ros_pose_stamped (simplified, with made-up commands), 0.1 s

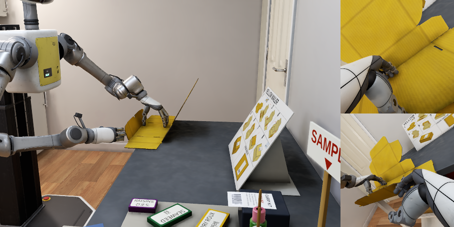R 454 -107 803, 4 97 -26, 100 -4 0, 45, tips 14 20 134, 25 81 136, 7 81 135, -11 82 131. L 603 102 778, 2 0 -100, -100 4 -2, 94, tips 10 4 134, 25 -106 136, 6 -106 135, -11 -107 131. Base. Camera 891 -1530 1275, -12 96 -26, 99 12 -1
right_pose: {position: {x: 0.4543, y: -0.1074, z: 0.8027}, orientation: {x: -0.572, y: -0.550, z: -0.439, w: 0.422}}
right_gripper: {position: 0.0448}
right_thumb: {thumb_x: 0.0136, thumb_y: 0.0203, thumb_z: 0.1339}
right_index: {index_x: 0.0246, index_y: 0.0812, index_z: 0.1357}
right_middle: {middle_x: 0.0070, middle_y: 0.0814, middle_z: 0.1353}
right_ring: {ring_x: -0.0112, ring_y: 0.0822, ring_z: 0.1311}
left_pose: {position: {x: 0.6029, y: 0.1023, z: 0.7776}, orientation: {x: -0.691, y: 0.723, z: -0.008, w: 0.007}}
left_gripper: {position: 0.0938}
left_thumb: {thumb_x: 0.0097, thumb_y: 0.0040, thumb_z: 0.1336}
left_index: {index_x: 0.0250, index_y: -0.1059, index_z: 0.1359}
left_middle: {middle_x: 0.0064, middle_y: -0.1061, middle_z: 0.1355}
left_ring: {ring_x: -0.0113, ring_y: -0.1070, ring_z: 0.1311}
base: {forward: 0.0000, left: 0.0000, turn_left: 0.000}

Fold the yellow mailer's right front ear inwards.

right_pose: {position: {x: 0.4759, y: -0.1083, z: 0.8088}, orientation: {x: -0.572, y: -0.550, z: -0.439, w: 0.422}}
right_gripper: {position: 0.0450}
right_thumb: {thumb_x: 0.0138, thumb_y: 0.0203, thumb_z: 0.1340}
right_index: {index_x: 0.0246, index_y: 0.0814, index_z: 0.1357}
right_middle: {middle_x: 0.0070, middle_y: 0.0817, middle_z: 0.1354}
right_ring: {ring_x: -0.0113, ring_y: 0.0827, ring_z: 0.1310}
left_pose: {position: {x: 0.6022, y: 0.1030, z: 0.7720}, orientation: {x: -0.692, y: 0.722, z: -0.001, w: 0.000}}
left_gripper: {position: 0.0936}
left_thumb: {thumb_x: 0.0097, thumb_y: 0.0040, thumb_z: 0.1346}
left_middle: {middle_x: 0.0058, middle_y: -0.1062, middle_z: 0.1365}
base: {forward: 0.0001, left: 0.0000, turn_left: 0.000}
